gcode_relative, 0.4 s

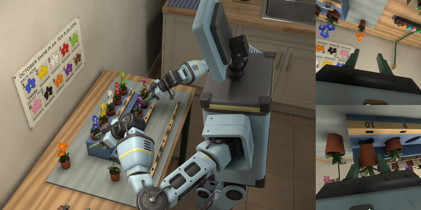R 480 -257 923, 73 25 -64, -34 94 -1, 48. L 496 287 1132, 75 5 -66, -6 100 0, 53. Base. Camera 23 1073 2124, 20 -72 -66, -96 -29 2

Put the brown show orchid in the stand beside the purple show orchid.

T1 G91 G1 X1.6 Y3.4 Z-22.0 A0.0 B0.0 C0.0 S45.3
